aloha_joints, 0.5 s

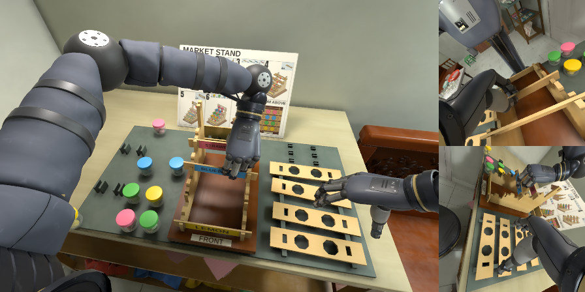R joints 88 62 -93 123 97 -50 -18, 421 -140 937, 0 0 -100, 26 97 0, 96, tips 15 -12 123, 21 106 124, 4 106 125, -13 107 122, -28 104 102. L joints 101 25 -113 83 -44 96 68, 443 132 941, -8 13 -99, 97 25 -4, 0, tips 16 -39 124, 24 -53 125, 6 -54 125, -10 -43 56, -22 -42 51. Torso joints 661. Base. Head 22 46. Camera 124 30 1374, 64 26 -72, 38 -93 0
[1.763, 0.442, -1.975, 1.452, -0.766, 1.675, 1.180, 0.00, 0.016, -0.039, 0.124, 0.024, -0.053, 0.125, 0.006, -0.054, 0.125, -0.010, -0.043, 0.056, -0.022, -0.042, 0.051, 1.531, 1.082, -1.625, 2.150, 1.691, -0.881, -0.310, 1.00, 0.015, -0.012, 0.123, 0.021, 0.106, 0.124, 0.004, 0.106, 0.125, -0.013, 0.107, 0.122, -0.028, 0.104, 0.102, 0.661, 0.000, 0.000, 0.000, 0.385, 0.803]

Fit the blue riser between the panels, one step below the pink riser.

[1.751, 0.441, -1.979, 1.450, -0.774, 1.666, 1.175, 0.00, 0.018, -0.052, 0.119, 0.022, -0.045, 0.122, 0.006, -0.049, 0.122, -0.011, -0.043, 0.056, -0.022, -0.041, 0.051, 1.531, 1.081, -1.625, 2.150, 1.691, -0.882, -0.310, 1.00, 0.015, -0.012, 0.123, 0.021, 0.106, 0.125, 0.004, 0.106, 0.125, -0.013, 0.107, 0.122, -0.028, 0.104, 0.102, 0.661, 0.000, 0.000, 0.000, 0.384, 0.803]
